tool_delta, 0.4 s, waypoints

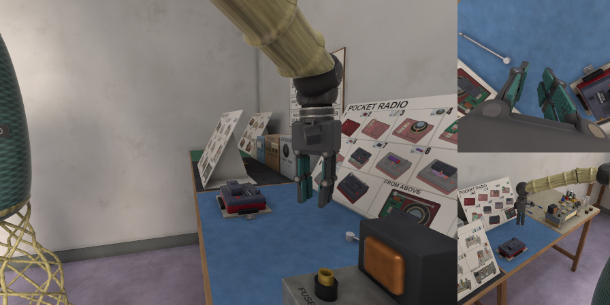R 169 160 449, -1 100 1, -74 -1 67, 28. Camera 239, -1 15 99, 100 5 0

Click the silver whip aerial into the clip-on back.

R501433523500499531499
